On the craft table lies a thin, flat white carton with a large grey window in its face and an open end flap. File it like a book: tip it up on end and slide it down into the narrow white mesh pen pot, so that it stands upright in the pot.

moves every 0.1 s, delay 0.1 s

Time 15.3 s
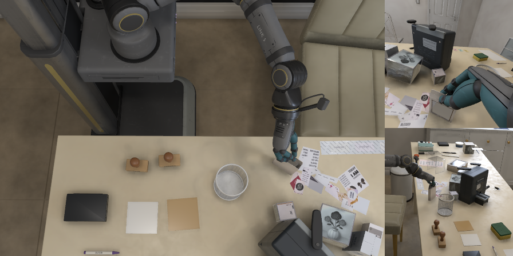C571 R564711307546582465440500420000t513531605i518542605m503543605e519664414

R500485499t500507498i499494498m500497499
R498470499500501500500t501507498i499495498
R494454497
R487444495499504501500
R479442492498507502500
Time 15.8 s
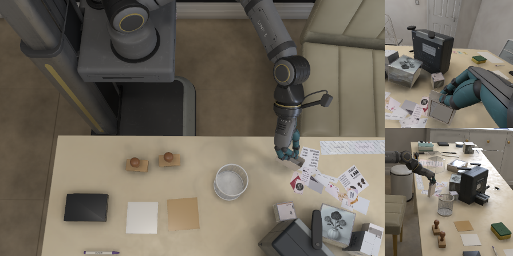C571 R563701307546582465440500420000t513531604i518541605m503542605e517658414

R468449489497511503500
R457460485497514503500e499496497
R448473481497515503500
R442485479497514503500
R443494479498510503500
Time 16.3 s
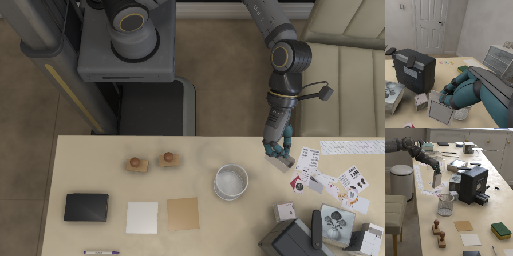C571 R547683301536582455427495432000t513531604i518541605m503542605e516655413

R447500481498507502500
R455503484499504501500
R464503487499503501500
R476502491
R487501495
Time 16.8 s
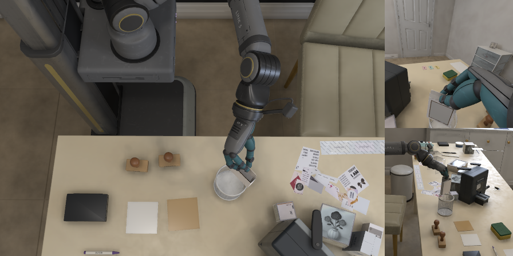C571 R527683294530582451422492438000t513531604i518541605m503542605e515652411

hold
hold
Ri500496499m501497499
hold
R501501500
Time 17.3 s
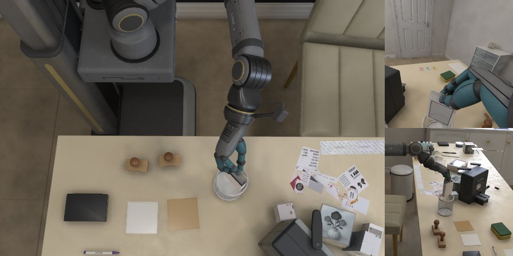C571 R524683293530582450422491439000t513531604i518541605m503542605e515652411

R500506500
R500512501
R500522501
R500530501
R499541500
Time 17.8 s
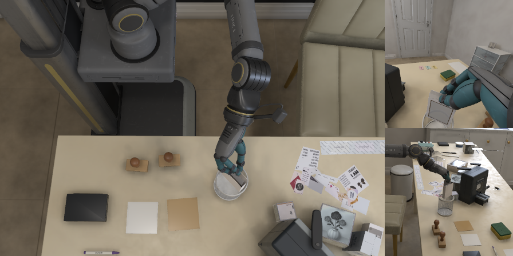C571 R525688293530582450422491439000t513531604i518540605m504542605e515654411

R499548499
R499548499
R499543499
R499531499
R500521500
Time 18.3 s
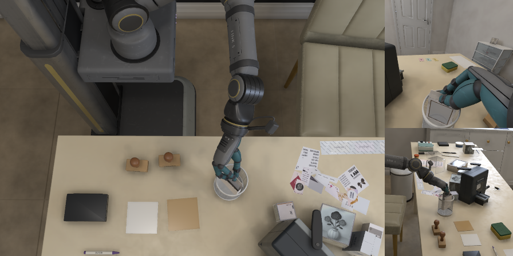C571 R524706293529582450421491439000t513531604i518540605m504542605e518660411

R502511501
R503505503
R503502503
R502501502
hold
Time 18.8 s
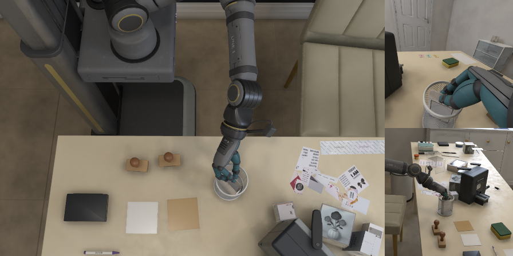C571 R525710294530581450422491439000t513531604i518540605m504542605e519662411

hold
Rt501506498i499498499
Rt500502500i500499500m500499500
Rt500499500i500501500m500501500
Rt500499500i500502501m500502500
Rt500499500i500503501m500503500
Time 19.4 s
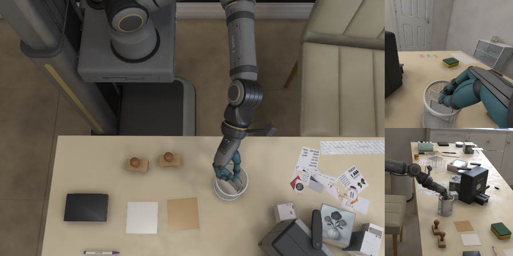C571 R525710294530582450422491439000t513529605i518540605m504543605e519662411

Rt500498500i500504501m500503500
Rt500495500i500507501m500507500
Ri500511500m500508500
Rt500498499i500507499m500506500
Rt500501499i500507499
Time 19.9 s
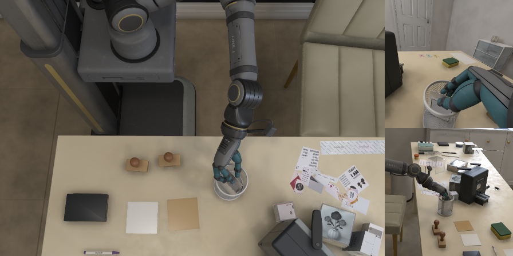C571 R525711294530582450422491439013t513525605i518548606m504551605e519662411

hold
hold
R501498500t499499500i500502500m500502500
R501492500
R501482501
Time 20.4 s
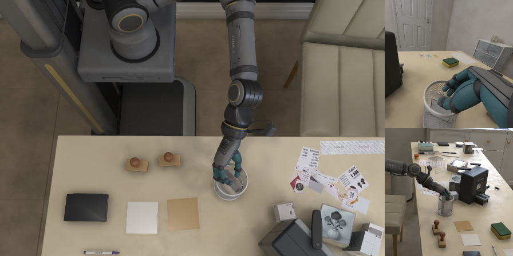C571 R525710294530582450422491439015t513526604i518553605m504553605e518661411

R500469503
R501459508t500497500i500504500m500503500
R502454518t500491500i500509500m500509500
R503456527t500486500i500514500m500514500e488490527
R504465533t500486500i500514500m500514500e488496531
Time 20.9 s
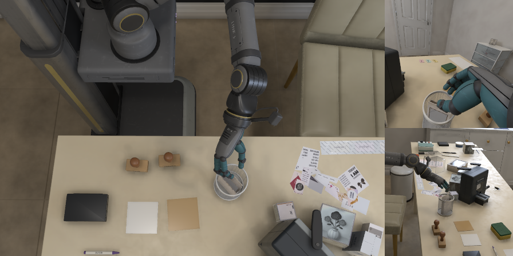C571 R526694299530582450422491439032t512518604i518562605m504562605e515656417

R504475532i500509500
R503486522
hold
hold
hold
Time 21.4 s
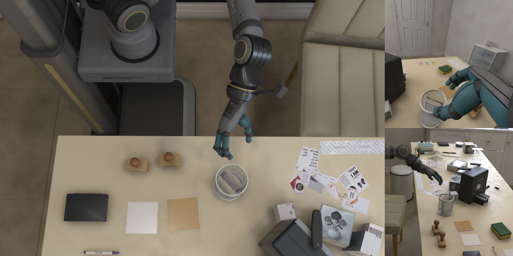C571 R527688307530582450422491439050t512508604i518570605m504571605e512656424

hold
hold
hold
hold
R500500500
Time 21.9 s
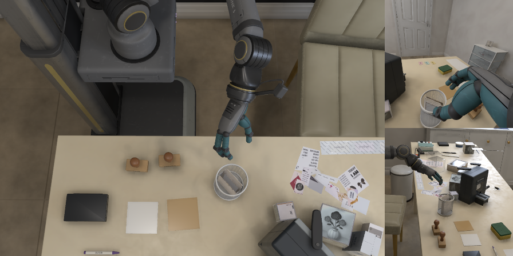C571 R527688307530582450422491439050t512508604i518570605m504571605e512656424

hold
hold
hold
hold
hold
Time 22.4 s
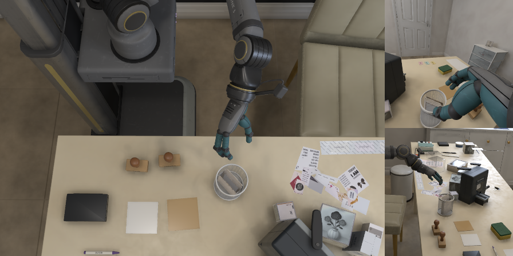C571 R527688307530582450422491439050t512508604i518570605m504571605e512656424

done
